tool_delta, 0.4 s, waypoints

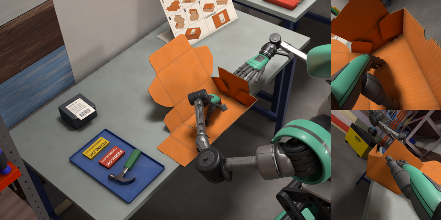R 297 1308 1449, -32 89 -33, -62 -46 -63, 29, tips 56 104 74, 27 139 102, 4 156 98, -17 144 97, -41 124 84. L 117 1344 1306, -1 100 3, -52 3 -85, 96, tips 16 10 123, 21 -106 124, 4 -106 125, -13 -107 122, -28 -103 103. Base. Camera 2140, -5 70 71, 100 6 0

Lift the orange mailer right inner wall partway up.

R514418458512494513501t500500500i500501499m500501496r500500500l500500500 L502503513499501501500t501498501i500500500m500499500l500499500 B500500500
